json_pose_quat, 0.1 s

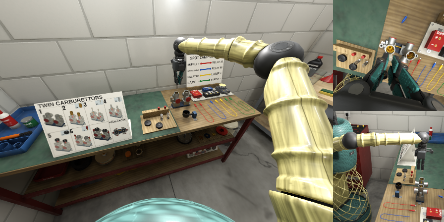R 920 -37 239, 0 1 -100, 33 -94 -1, 11. Camera 136 4 591, 77 4 -63, 6 -100 0
{"arm": {"position": [0.920, -0.037, 0.239], "rotation": [0.003, -0.986, -0.167, 0.000], "gripper": 0.011}}

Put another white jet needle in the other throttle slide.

{"arm": {"position": [0.920, -0.038, 0.229], "rotation": [0.001, -0.986, -0.167, -0.003], "gripper": 0.008}}
